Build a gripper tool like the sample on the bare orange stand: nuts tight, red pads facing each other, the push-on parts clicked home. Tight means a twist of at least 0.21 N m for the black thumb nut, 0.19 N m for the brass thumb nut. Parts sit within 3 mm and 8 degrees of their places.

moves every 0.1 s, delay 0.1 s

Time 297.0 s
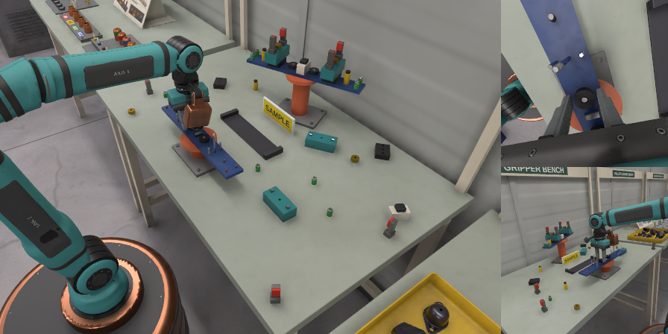C542 R454674488500600500578500563038

R499499499500424500500
R499499499500424500500
R499499499501424500500
R499499499501424500500
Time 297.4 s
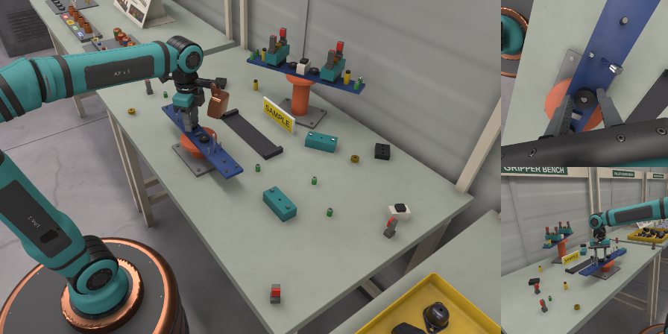C542 R454674488500600499520501598038

R499499499501424500500
R499499499501424500500
R500499500500427500500
R500499500500446500500
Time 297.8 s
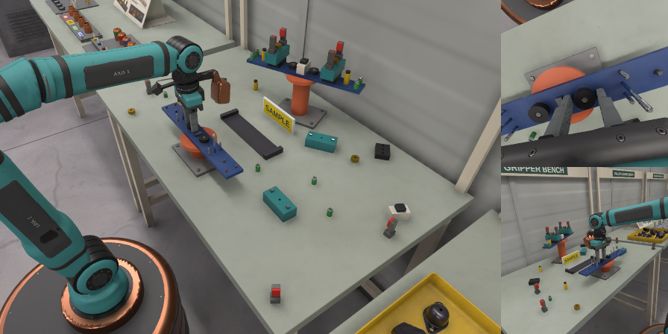C542 R454674488500600500438500578038

R500499500500467500500
R499499499
R499499499501495500494
hold
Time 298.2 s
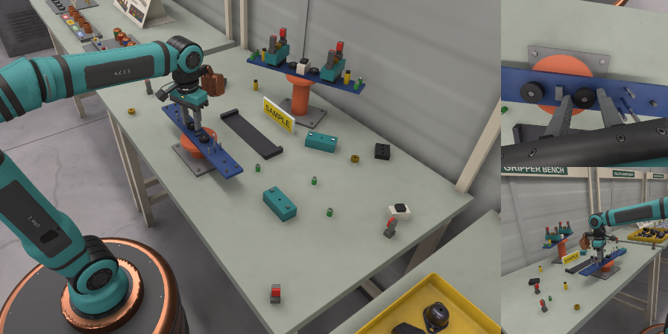C542 R454674488500600499418500557038

hold
R499499499500500500494
hold
hold
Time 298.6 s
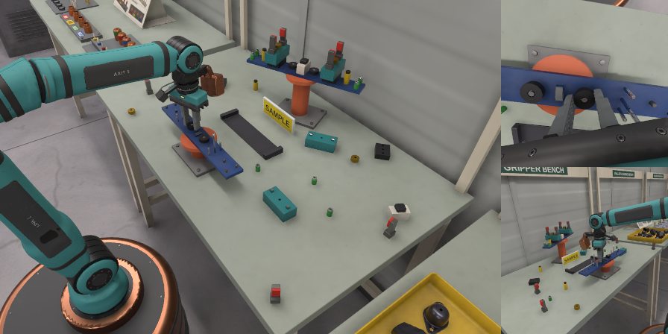C542 R454674488500600500418500557031

R499499499500504500500
R499499499500522500494
R499499499500544500500
R499499499500562500500
R499499499500572500500
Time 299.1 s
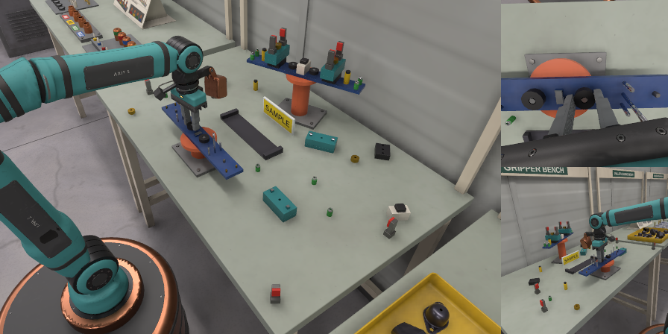C542 R454674488500600500434500575030

R499499499500575500500
R499499499499576500500
R499499499499576500500
R499499499499577500500
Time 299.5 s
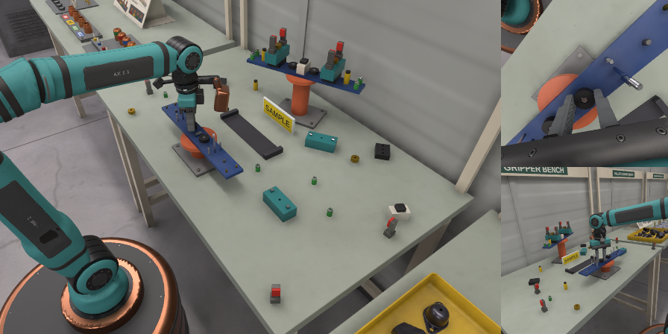C542 R454674488500600501514500599030

R499499499499577500500
R500499499499577500500
R499499499500577500500
R499498499500577500500
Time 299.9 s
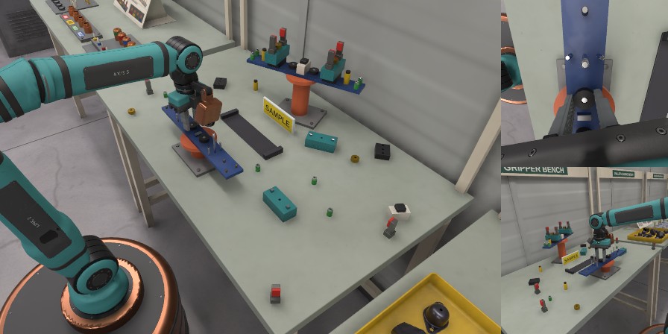C542 R454674488500600500574500567030

R499498499500577500504
R499498499500574500500
R499498499500556501500
R499499499500535501504
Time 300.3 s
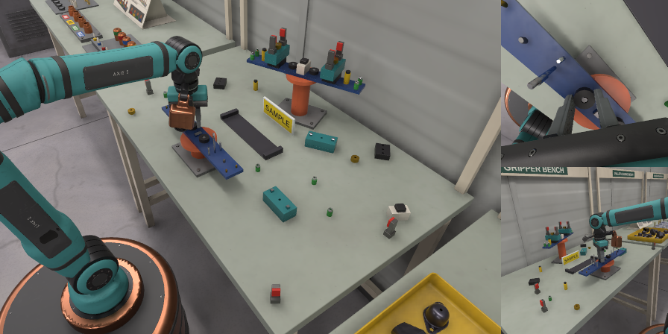C542 R454674488501600500600499497032

hold
hold
hold
hold
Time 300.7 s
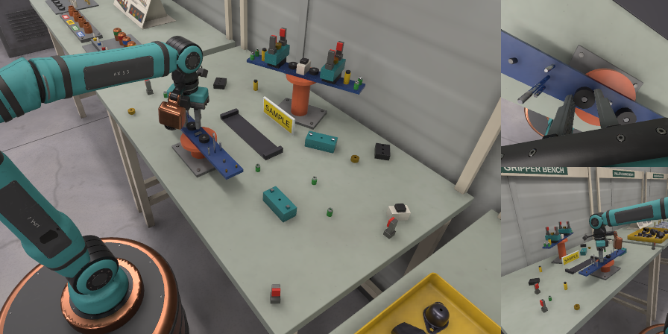C542 R454674488500600500597500477031

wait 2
R499499500500501500510
R499499500500500500507
hold
R499499499500500500500
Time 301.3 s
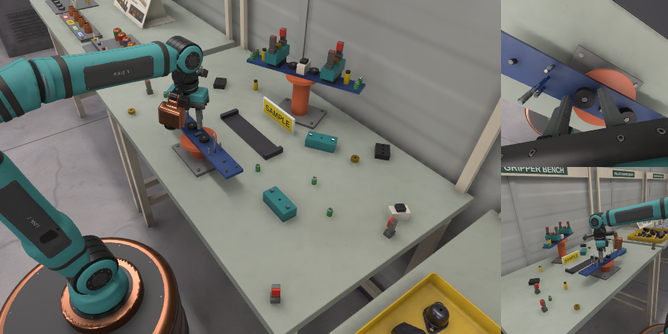C542 R454674488500600500597500476038

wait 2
R500491500
R500481500
R500465500
R499453501
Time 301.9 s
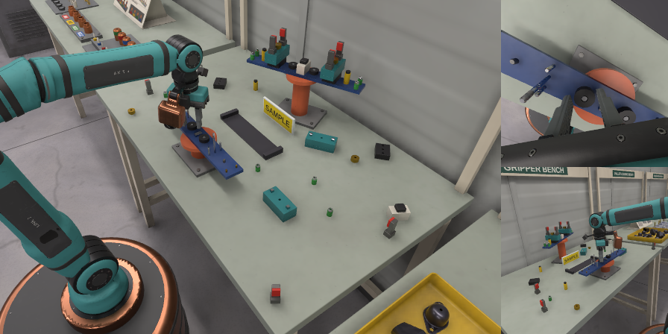C542 R454672488500600500597500476038

R500451507500496500500
R501457516500492500540
R505470535500483500500
R507481553500474500500
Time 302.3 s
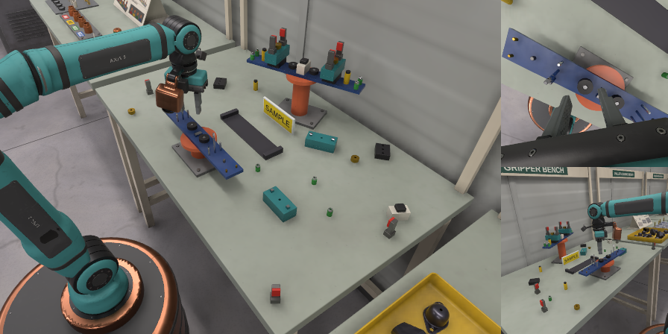C542 R454659490500600500598500478053

R510490568500468500500
R510496576500464500500
R510499578500462500500
R510502579501462500500
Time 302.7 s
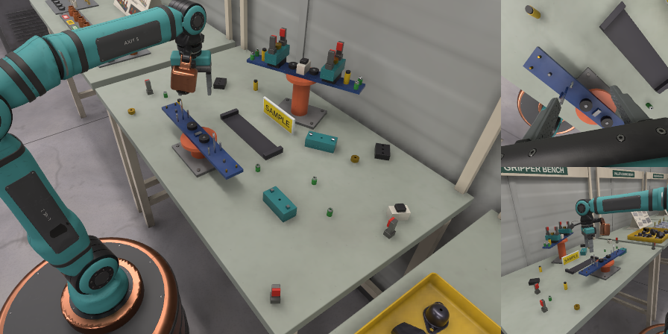C542 R457655507500600499600500507078

R510505579501462500500
R511507579501462500500
R511510579501462500500
R511513579501462500500
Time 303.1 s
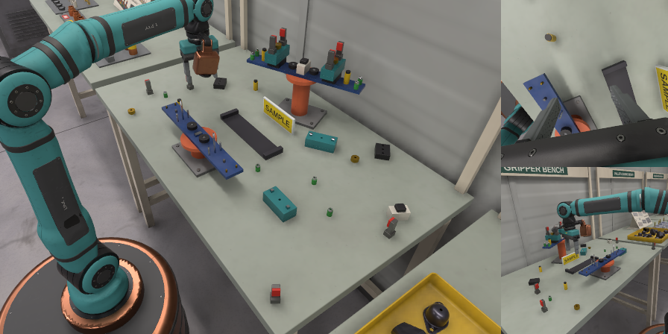C542 R461656533500600499587501549078

R511516578501462500500
R510519577501463500500
R511523575501464500500
R510527574501464500500
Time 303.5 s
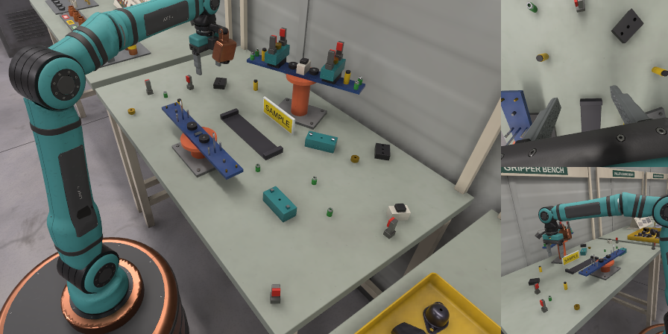C542 R463660554500600499566501575078

R510533570501466500500
R510540566501468500500
R508549557501472500500
R507554546501477500500
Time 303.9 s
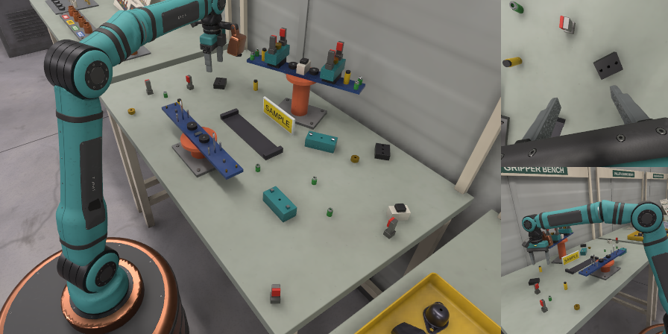C542 R466669576500600499535501594078

R505550531501485500500
R503540517501491500500
R501525507
hold
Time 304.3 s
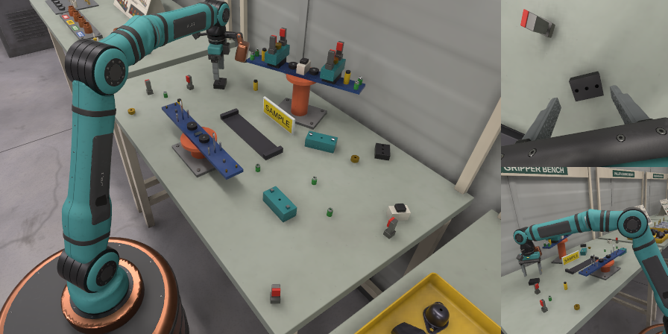C542 R468686588500600499515501599078

hold
hold
R500499499
hold
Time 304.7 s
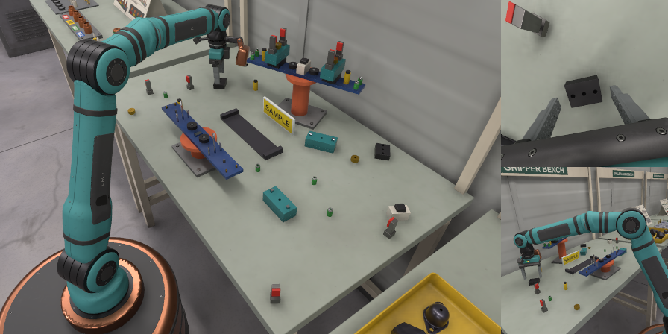C542 R468688589500600500514500599078

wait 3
R500498498
hold
hold
R500504498
R500511498
R500517498
